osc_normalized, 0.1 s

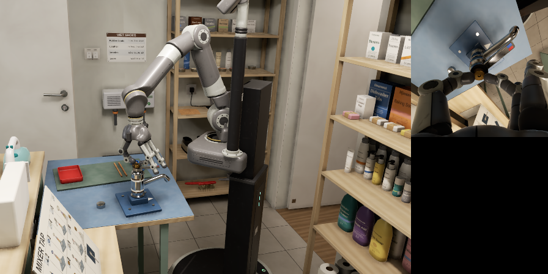R 265 400 185, -3 0 -100, -100 -8 3, 17, tips 0 -21 158, 30 107 171, 0 19 160, -30 98 175. Base. Camera -563 1661 834, 37 -87 -33, -91 -40 5

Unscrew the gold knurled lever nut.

[-0.003, 0.000, 0.000, 0.000, 0.000, 0.106, 0.98, 0.000, 0.000, 0.000, 0.000, 0.000, 0.000, 0.000, 0.000, 0.000, 0.000, 0.000, 0.000, 0.000, 0.000, 0.000]
